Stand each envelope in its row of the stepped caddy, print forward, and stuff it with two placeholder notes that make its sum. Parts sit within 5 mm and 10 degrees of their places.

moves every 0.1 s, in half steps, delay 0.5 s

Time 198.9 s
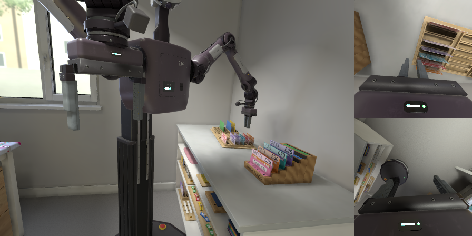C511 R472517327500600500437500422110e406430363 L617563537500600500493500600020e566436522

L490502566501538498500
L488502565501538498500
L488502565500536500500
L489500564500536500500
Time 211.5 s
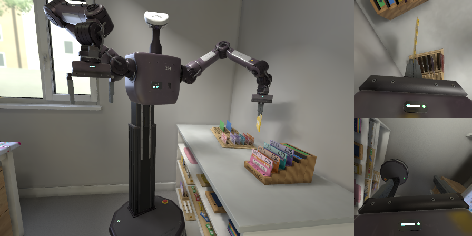C511 R429517399500600500420500440110e374430449 L628540516501600500403501525000e572439558

L497498470500482500500
L498500457
L498504448500498500500
L498508459
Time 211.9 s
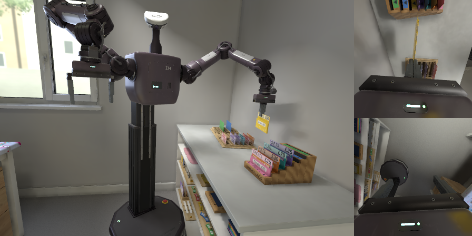C511 R429517399500600500420500440110e374430449 L628540510501600500400501497000e574440555

L497508479
L498504495
hold
hold
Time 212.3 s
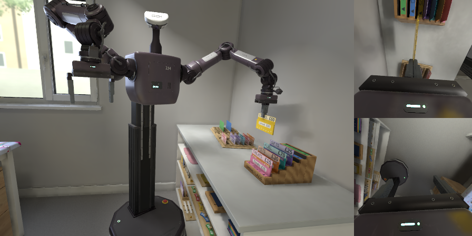C511 R429517399500600500420500440110e374430449 L628540503501600500401501486000e576441551

hold
hold
hold
hold
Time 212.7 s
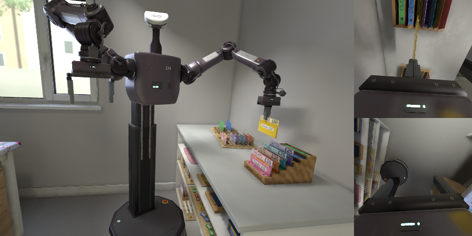C511 R429517398500600500420500440110e374430449 L629542496500600501401501485000e577442546

L499498502
hold
hold
hold
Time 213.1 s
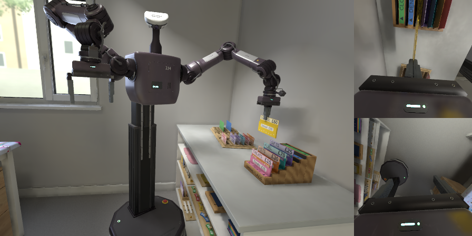C511 R429517399500600500420500440110e374430449 L629542497500600501401501485000e577442546

B503499500
B511494500
B522488501
B532483501
B540479501
